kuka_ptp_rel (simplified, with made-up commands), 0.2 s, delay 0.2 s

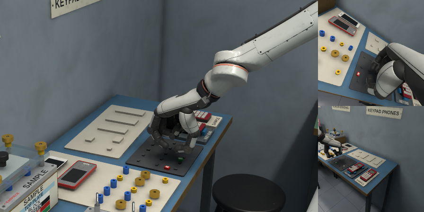R joints -17 -3 130 -42 25 45, 555 120 46, 1 0 -100, 100 -7 1, 5, tips 24 48 155, 25 86 157, 9 62 105, -14 57 93, -30 56 84. Torso joints 425. Base. Camera 41 1292 705, 40 -83 -38, -89 -45 5

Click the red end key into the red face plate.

PTP_REL {A1 -1.20, A2 1.31, A3 -0.01, A4 -3.02, A5 -0.12, A6 4.26}
GRIP(5.3)
